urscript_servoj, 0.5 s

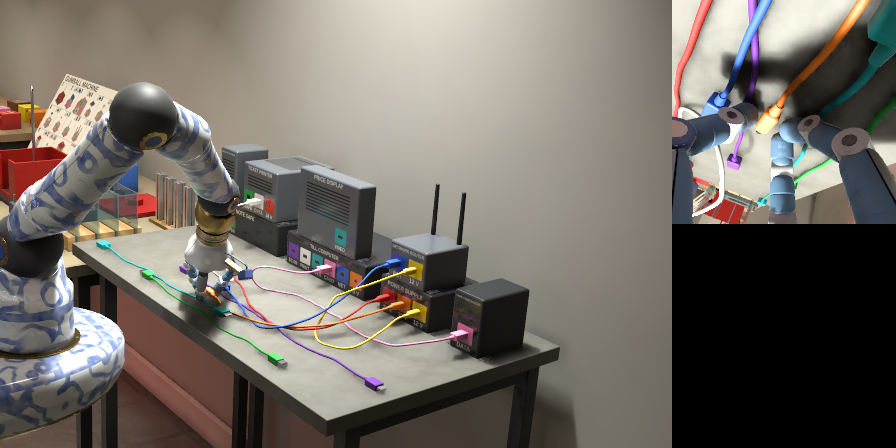R joints 74 43 78 133 -29 31 -149, 415 53 14, 14 45 -88, -98 19 -6, 13, tips 0 -30 146, 5 2 144, -8 3 146. Torso joints 414. Base. Camera -425 -1419 653, 59 75 -28, 80 -60 6
servoj([1.2966, 0.7514, 1.3576, 2.3202, -0.5112, 0.5430, -2.6012])
rq_move(231)
set_thumb([0.000, -0.030, 0.146])
set_index([0.005, 0.002, 0.144])
set_middle([-0.008, 0.003, 0.146])
set_torso([0.414])
set_base([0.000, 0.000, 0.0000])

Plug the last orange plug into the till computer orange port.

servoj([1.3201, 0.7455, 1.3933, 2.3147, -0.4952, 0.5677, -2.6031])
rq_move(237)
set_index([0.004, 0.002, 0.144])
set_middle([-0.004, 0.002, 0.144])
set_base([0.000, 0.000, 0.0003])
